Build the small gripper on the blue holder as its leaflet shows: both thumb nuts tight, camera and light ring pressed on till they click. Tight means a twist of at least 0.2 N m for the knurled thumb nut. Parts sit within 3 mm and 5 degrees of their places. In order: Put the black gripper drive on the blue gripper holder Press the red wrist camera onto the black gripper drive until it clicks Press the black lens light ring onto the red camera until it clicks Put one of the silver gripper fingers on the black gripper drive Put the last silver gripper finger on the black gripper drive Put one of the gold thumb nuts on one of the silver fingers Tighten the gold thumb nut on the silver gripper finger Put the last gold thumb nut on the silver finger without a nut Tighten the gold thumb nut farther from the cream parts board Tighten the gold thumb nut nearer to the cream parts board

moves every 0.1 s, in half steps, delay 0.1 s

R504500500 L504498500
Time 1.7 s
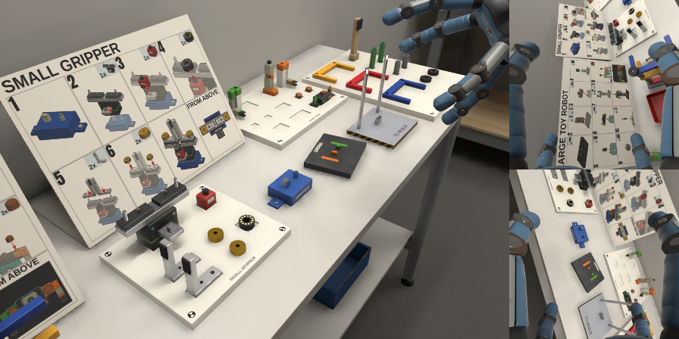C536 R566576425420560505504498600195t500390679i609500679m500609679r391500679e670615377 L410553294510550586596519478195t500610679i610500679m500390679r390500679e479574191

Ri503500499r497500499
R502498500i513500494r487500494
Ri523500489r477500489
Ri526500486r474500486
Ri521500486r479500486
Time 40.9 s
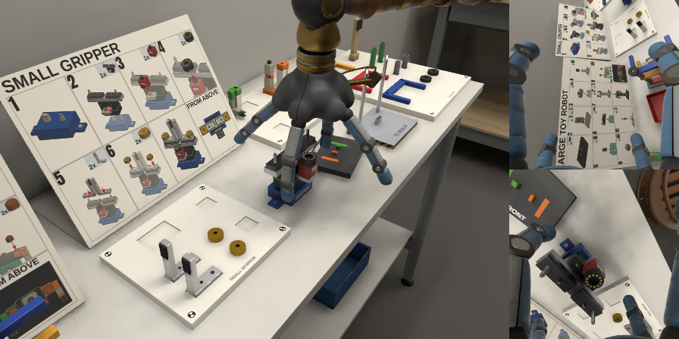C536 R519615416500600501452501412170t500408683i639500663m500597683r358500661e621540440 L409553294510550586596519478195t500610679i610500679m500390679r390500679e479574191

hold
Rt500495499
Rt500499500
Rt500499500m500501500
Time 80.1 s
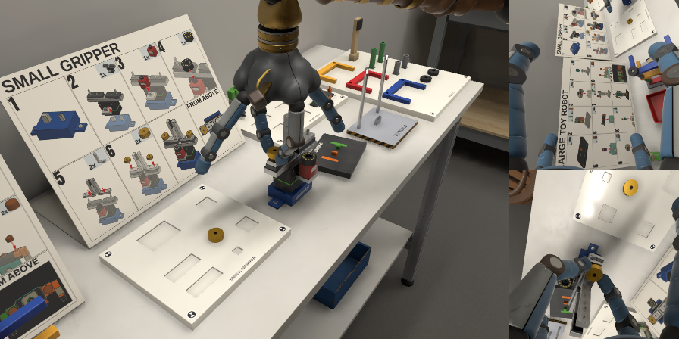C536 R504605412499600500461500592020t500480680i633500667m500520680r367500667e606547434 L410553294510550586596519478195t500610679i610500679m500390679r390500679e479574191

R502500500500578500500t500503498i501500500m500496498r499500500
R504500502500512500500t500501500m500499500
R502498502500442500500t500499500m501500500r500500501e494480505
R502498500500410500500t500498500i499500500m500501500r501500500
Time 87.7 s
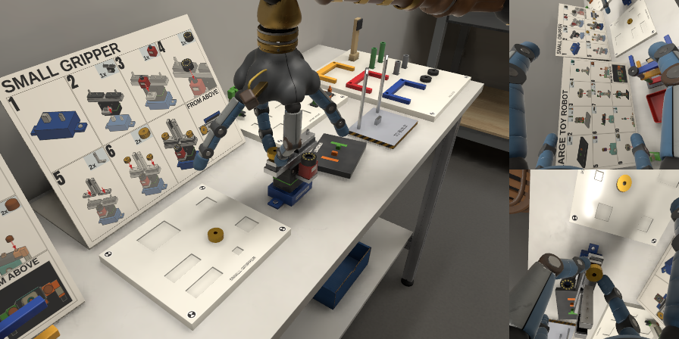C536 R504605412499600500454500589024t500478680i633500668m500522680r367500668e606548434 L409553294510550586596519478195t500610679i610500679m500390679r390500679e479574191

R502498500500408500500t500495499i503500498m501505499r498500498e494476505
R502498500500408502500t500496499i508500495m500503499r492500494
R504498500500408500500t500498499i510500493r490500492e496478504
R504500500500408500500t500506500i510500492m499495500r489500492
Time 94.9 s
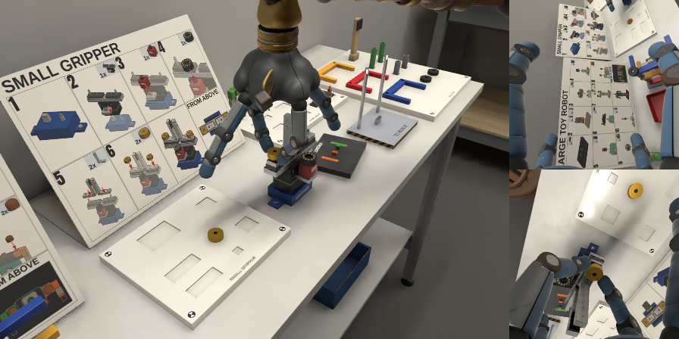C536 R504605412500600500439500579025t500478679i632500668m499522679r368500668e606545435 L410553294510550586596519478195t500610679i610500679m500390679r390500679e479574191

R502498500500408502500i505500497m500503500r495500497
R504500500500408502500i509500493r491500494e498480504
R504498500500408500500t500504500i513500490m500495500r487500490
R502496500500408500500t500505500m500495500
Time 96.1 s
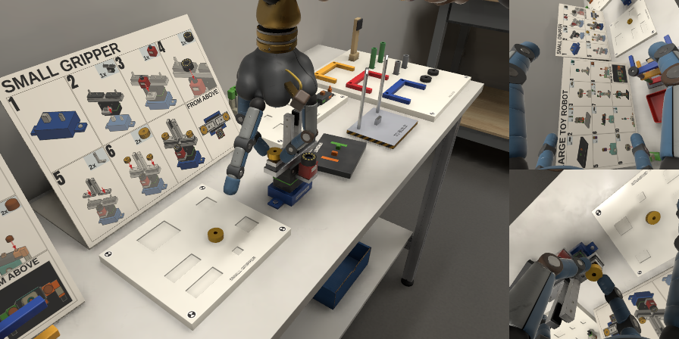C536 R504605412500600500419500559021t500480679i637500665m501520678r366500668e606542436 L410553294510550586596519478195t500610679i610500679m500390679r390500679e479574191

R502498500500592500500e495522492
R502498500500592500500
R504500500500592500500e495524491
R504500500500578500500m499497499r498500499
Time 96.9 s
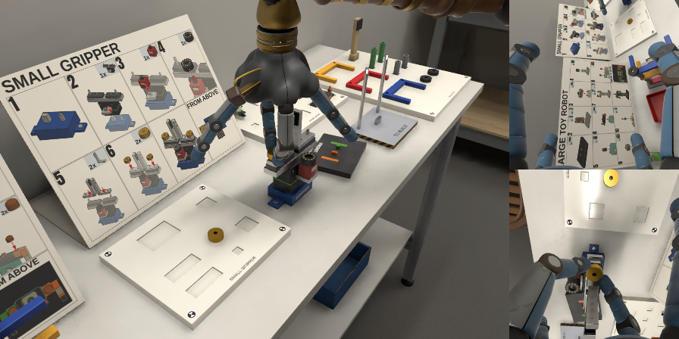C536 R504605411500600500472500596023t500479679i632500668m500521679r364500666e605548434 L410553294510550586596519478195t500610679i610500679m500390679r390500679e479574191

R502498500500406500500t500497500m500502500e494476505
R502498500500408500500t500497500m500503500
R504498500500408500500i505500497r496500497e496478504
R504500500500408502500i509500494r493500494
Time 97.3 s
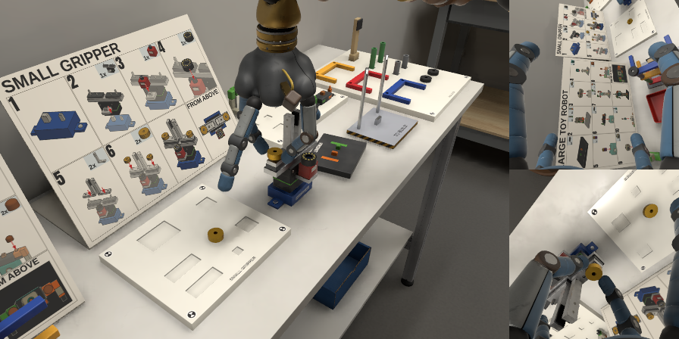C536 R504605412500600500415500552029t500475679i632500668m500524679r365500667e606543435 L409553294510550586596519478195t500610679i610500679m500390679r390500679e479574191

R502496500500408502500t500505500i513500490m500495500r489500491
R504498500500408500500t500506500i509500493m500494500e490480501
R502500500500422500500t500506499m500494499
R502498500500488500500i501500499m500495498r497500497
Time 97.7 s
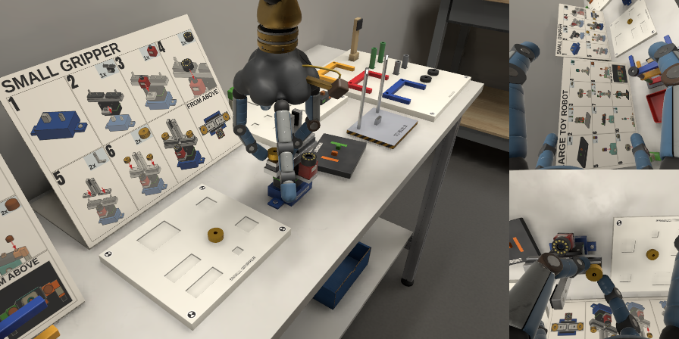C536 R504605412500600500401500484022t500479679i646500658m500521680r357500660e606538437 L410553294510550586596519478195t500610679i610500679m500390679r390500679e479574191

R504498500500560500500t500503498i497500503m501495497r501500501e496510496
R504498500500590500500t500505498i496500504m501494497r503500503
R502498502500594500500t500504498i496500504m499494497r503500503e495518494
R502498500500592500500i496500503r503500503
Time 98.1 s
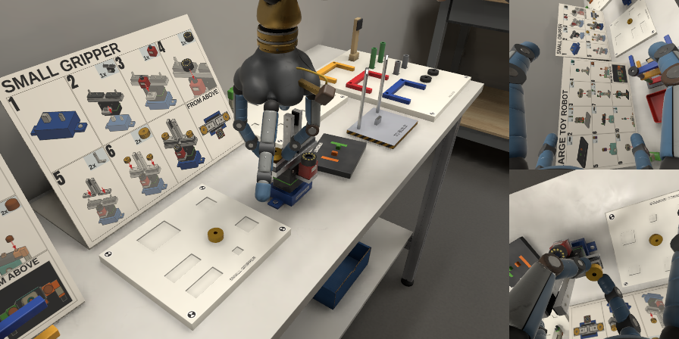C536 R504605412500600500404500526020t500480679i642500661m501520679r358500662e606540436 L409553294510550586596519478195t500610679i610500679m500390679r390500679e479574191

R504498500500592500500e495520492
R502498500500592500500i497500502r502500501
R502498500500592500500i495500503m498494497r501500501e495520492
R504498500500592500500i495500504r503500502
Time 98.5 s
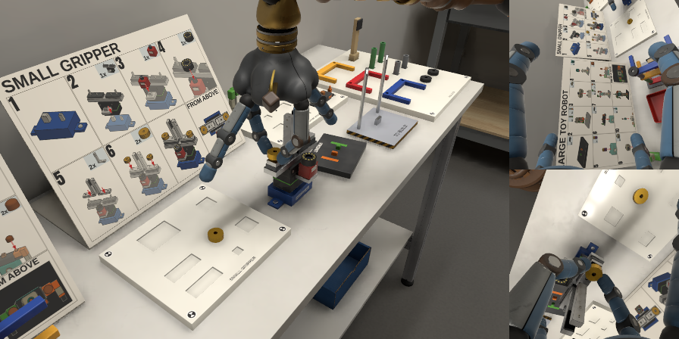C536 R504605411500600500445500584020t500480679i637500665m501520679r362500664e606544435 L410553294510550586596519478195t500610679i610500679m500390679r390500679e479574191

R504498500500592500500i495500503r504500503e495522492
R504498500500578500500t500503499i498500501m499496498r501500501
R502498500500512500500t500501500i501500499m499499500r498500498
R504498500500442500500t500499500i503500498m500501500r497500498e498482504
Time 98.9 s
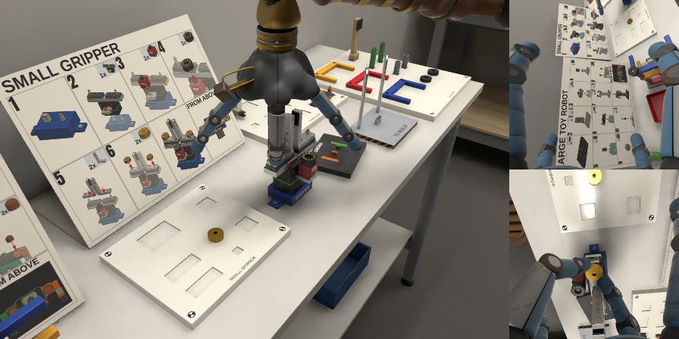C536 R503605411500600500501500600021t500480679i632500668m501520679r364500666e605549434 L409553294510550586596519478195t500610679i610500679m500390679r390500679e479574191

R504498500500410502500t500498500
R502498500500406502500t500498500m501502500e499476506
R502500500500408500500t500498499m501502499
R502498502500408500500t500497499m501504499e494476505
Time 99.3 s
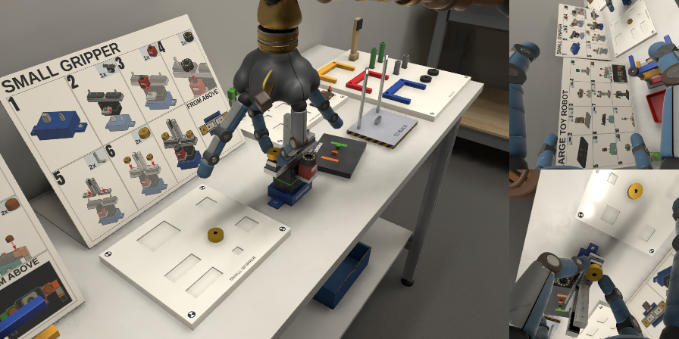C536 R504605411499600500439499579025t500478679i634500666m500522680r362500665e606545435 L410553294510550586596519478195t500610679i610500679m500390679r390500679e479574191

R504498500500408500500t500497500i505500496r497500497
R504498500500408502500i508500494m500502500r495500495
R504498500500408500500t500504500i510500492m499495500r492500493e496482502
R502498500500408500500t500505500m499495500r492500493
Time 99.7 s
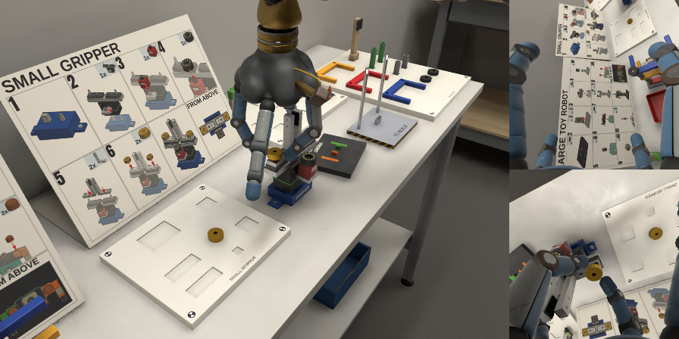C536 R504605411499600500402499519031t500475679i640500662m501525679r362500665e606541436 L409553294510550586596519478195t500610679i610500679m500390679r390500679e479574191

R502498500500422500500t500506500m500495500e492484501
R502498502500488500500t500501499m500498499
R502498500500558500500t500503498i497500503m500495497r499500499
R504500500500590500500i494500505r501500501e495516494
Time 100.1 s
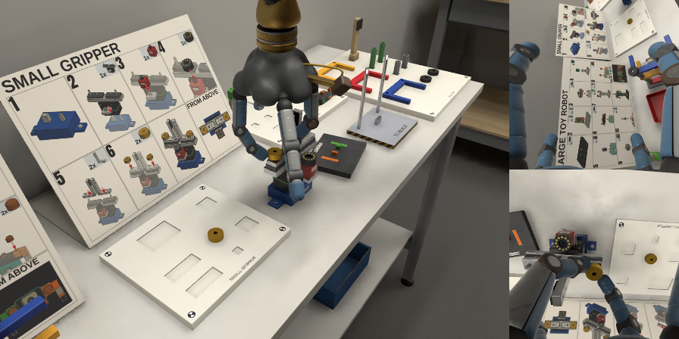C536 R504605412500600500401500490022t500479679i645500658m500521679r357500661e606538437 L409553294510550586596519478195t500610679i610500679m500390679r390500679e479574191

R504498500500594500500i492500506r502500502
R504498500500592500500t500503499i493500505m499496499r502500502
R504498500500592500500i493500505m498496499r502500502e495518494
R502498500500592500500
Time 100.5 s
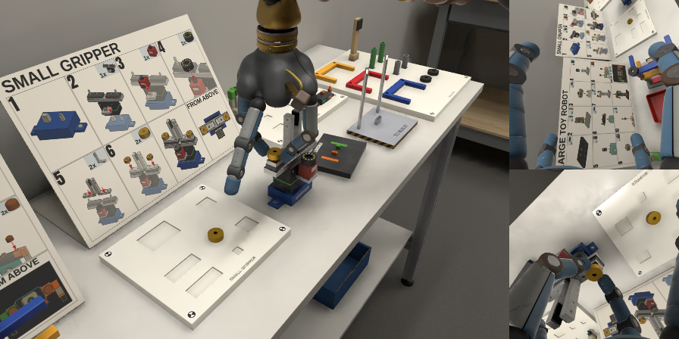C536 R504605411500600500419500559021t500480678i637500665m501521679r360500663e606542436 L410553294510550586596519478195t500610679i610500679m500390679r390500679e479574191

R502498500500592500500e495520492
R504498500500592500500
R504498500500592500500e497522492
R504500500500580500500t500502499i499500501r501500500
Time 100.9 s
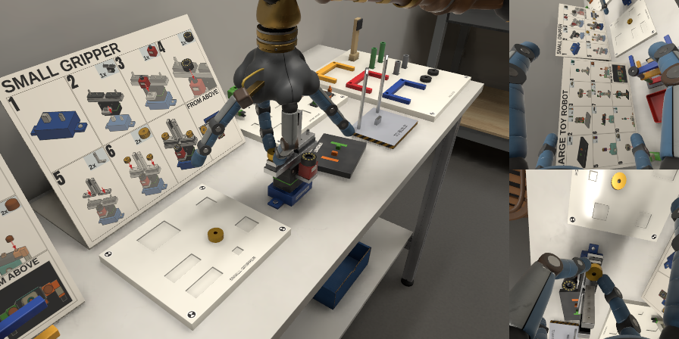C536 R504605411500600500478500598021t500480679i633500667m501520679r361500664e605546434 L410553294510550586596519478195t500610679i610500679m500390679r390500679e479574191

R502498500500512500500t500501500i499500500m499499500r501500500
R502498502500440502500t500499500i501500500m500501500r499500500e496482504
R504500502500410502500t500498500i501500499m500501500r499500500
R504498500500406500500t500498500m501502500r500500501e497474506
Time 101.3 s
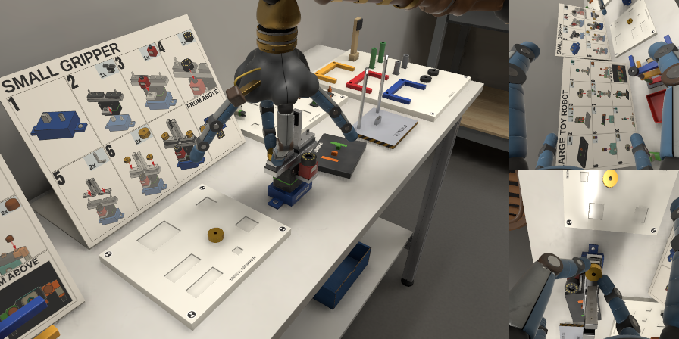C536 R503605412499600500471500596023t500478679i634500667m500521679r362500664e605547434 L409553294510550586596519478195t500610679i610500679m500390679r390500679e479574191

R504498500500408500500t500498500m501503500r500500501
R502498500500408500500t500497500m501503500
R502500500500408500500i505500496m500503500r497500497e494480503
R502498500500408502500i509500494r494500495
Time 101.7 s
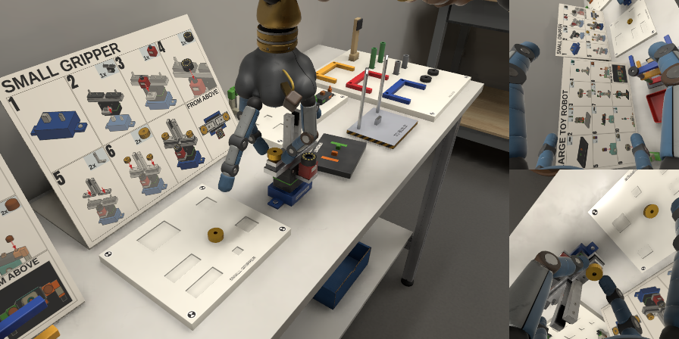C536 R504605411500600500415500552029t500475679i633500667m501524679r362500665e606543435 L410553294510550586596519478195t500610679i610500679m500390679r390500679e479574191

R504496502500408502500t500505500i512500491m499495500r492500493e498480504
R504500500500408500500
R502498500500422500500t500506500m499494500r497500497
R502498500500490500500t500503499i501500499m500495498r499500500e494496499
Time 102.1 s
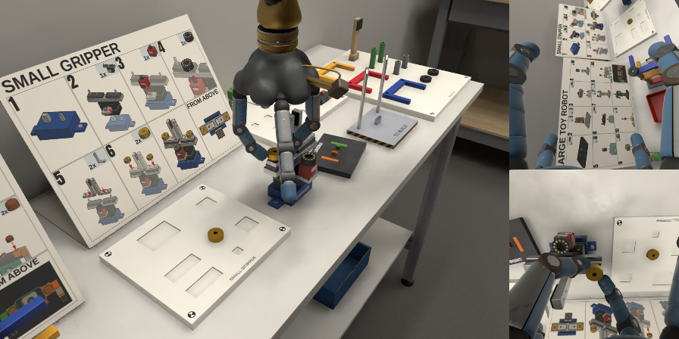C536 R504605412500600500401500484023t500479679i645500658m500521680r355500658e606538437 L410553294510550586596519478195t500610679i610500679m500390679r390500679e479574191

R502498500500560500500t500504498i495500504m500494497r505500505e494506497
R504498500500588500500t500505498i492500506m500493497r507500506
R504498500500594500500t500505498i492500506m499494498r508500506e497520494
R502498500500594500500i494500505r504500503
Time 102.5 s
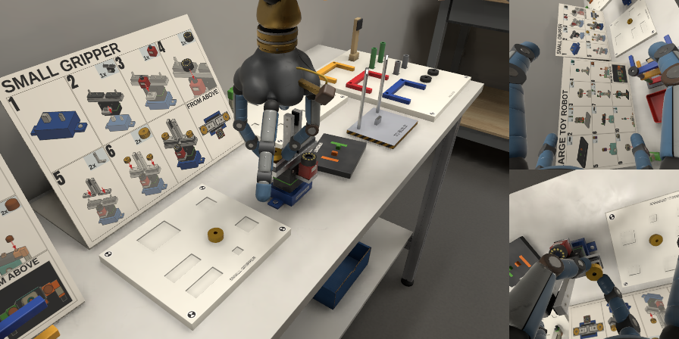C536 R504605412500600500403500526020t500480679i640500662m501520679r360500663e606539436 L409553294510550586596519478195t500610679i610500679m500390679r390500679e479574191

R502498500500592500500i495500504e493520493
R502498500500592500500i495500504m499494497r496500497
R502500500500592500500e495520492
R504500500500592500500
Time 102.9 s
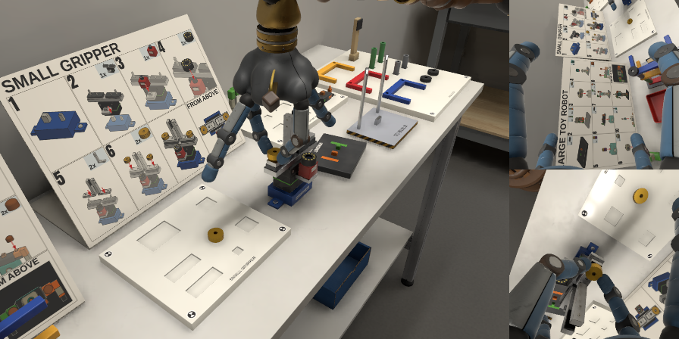C536 R504605412500600500445500584020t500480680i634500667m500520680r366500667e605544435 L410553294510550586596519478195t500610679i610500679m500390679r390500679e479574191

R504498500500592500500e495520492
R502498500500584500500
R502498500500552500500
hold
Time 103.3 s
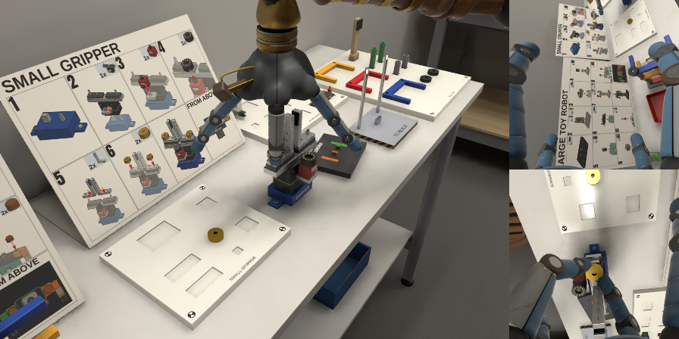C536 R504605411500600500508500600020t500480679i632500668m500520680r364500666e605549434 L410553294510550586596519478195t500610679i610500679m500390679r390500679e479574191

hold
hold
R504498500500460502500t500502499m499497499r499500499e498486504
R504498500500420502500t500499500m500499500r499500500
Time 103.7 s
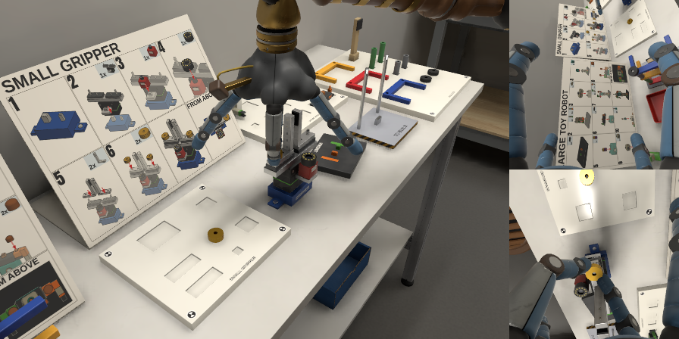C536 R504605411500600500506500600020t500480679i632500668m500520680r364500666e605549433 L410553294510550586596519478195t500610679i610500679m500390679r390500679e479574191

R502498500500408500500m501501500e497474506
R502498500500408500500t500498500m501502500r499500499
R502498500500408500500m501502499r500500501
R504498502500408500500t500498499m501503499r502500502e496478504
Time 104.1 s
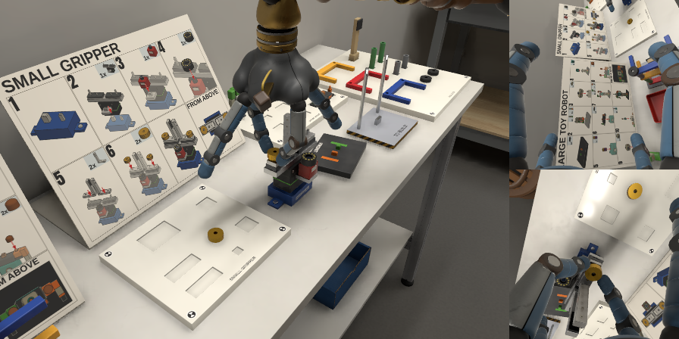C536 R503605411500600500439500579025t500478680i632500668m499522680r364500666e605544435 L410553294510550586596519478195t500610679i610500679m500390679r390500679e479574191

R504500502500408500500t500496499i506500496m501504499r496500497
R502498500500408502500t500497500i509500493m500503500r493500495
R502498500500408502500t500505500i512500490m500495500r489500491e496484502
R504498500500408500500t500505500m500495500
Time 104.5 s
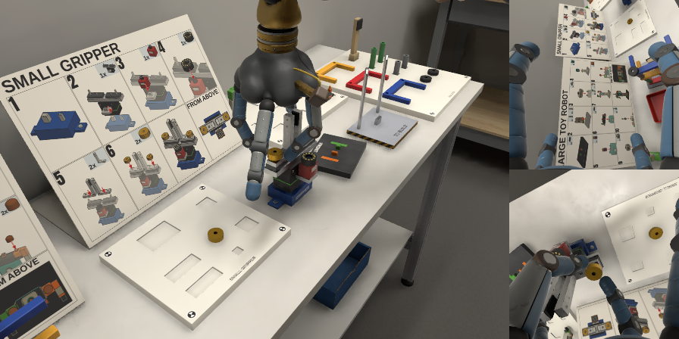C536 R503605412499600500402499519031t500475679i639500664m500525679r361500663e606540436 L410553294510550586596519478195t500610679i610500679m500390679r390500679e479574191

R504498500500422500500t500506499m500494499e496482502
R502498500500488500500i501500499m500496498r498500498
R502498500500558500500t500504498i495500504m500495497r502500501
R502498500500588500500i494500505m500494497r504500503e495518494
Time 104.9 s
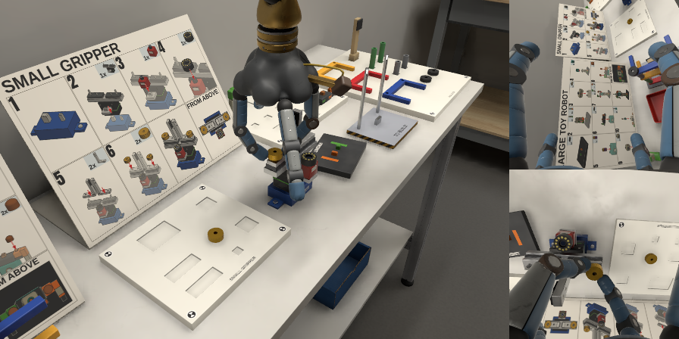C536 R504605412500600500400500490021t500480679i645500658m500520679r356500660e606537437 L410553294510550586596519478195t500610679i610500679m500390679r390500679e479574191

R504498500500594500500i494500505m499495498r503500502
R502498500500594500500i494500505r500500499e495516494
R502498500498592500500i494500505r498500498
R504498500498592500500i494500505m499496498
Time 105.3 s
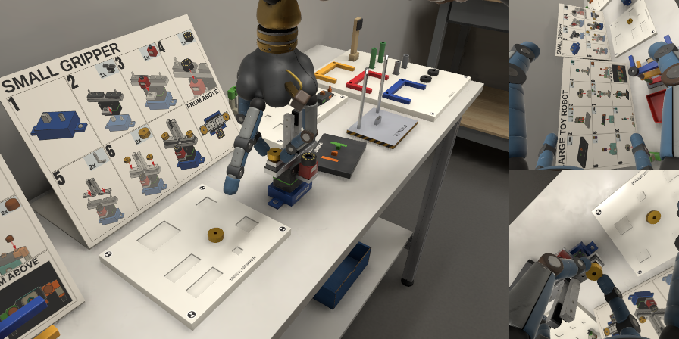C536 R504605412500600500419500559020t500480679i637500664m501520679r366500667e606541436 L410553294510550586596519478195t500610679i610500679m500390679r390500679e479574191

R504498500500592500500e495520492
R502498500500592500500
R502498500500592500500i501500499r495500496e493518493
R504500500500580500500t500503499i501500499m499497499r496500497
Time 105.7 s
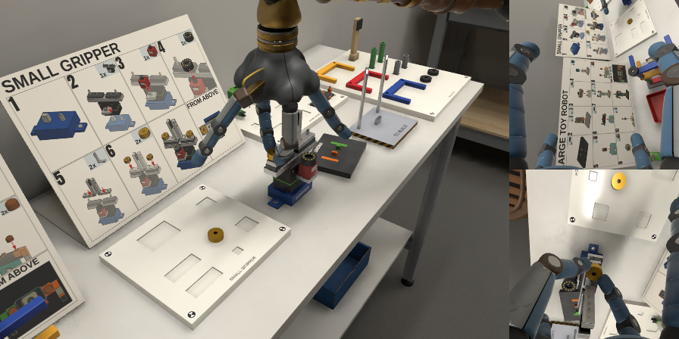C536 R503605411499600500478500598020t500480679i633500668m500520679r367500668e606546434 L410553294510550586596519478195t500610679i610500679m500390679r390500679e479574191

R504498500500512500500t500501500m500499500r498500499
R502498500500440500500t500499500i500500501m500501500r499500500e494484503
R502498500500410500500t500498500
R504498502500406502500t500498500m501502500e497476506
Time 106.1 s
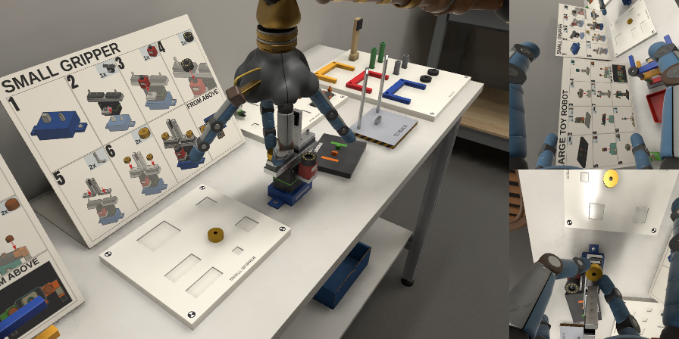C536 R503605411500600500471500596023t500479679i634500667m500521679r366500668e605547434 L409553294510550586596519478195t500610679i610500679m500390679r390500679e479574191

R504500500500408502500t500498499m501502499
R504498500500408500500t500497499m501503499
R502498500500408500500t500497500i504500497m500503500r495500497e494478503
R502498500500408502500i508500494r492500494
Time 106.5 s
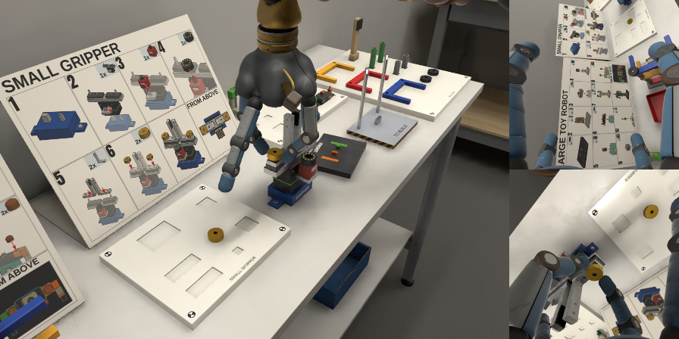C536 R504605411500600500415500552028t500476678i633500668m501524678r367500669e606542436 L410553294510550586596519478195t500610679i610500679m500390679r390500679e479574191

R504498502500408502500t500504500i512500490m499496500r487500489e494480503
R504500500500408500500t500505500
R502498500502422500500t500505500m500495500
R502498500500488500500t500501500m500499500r498500498e494496499
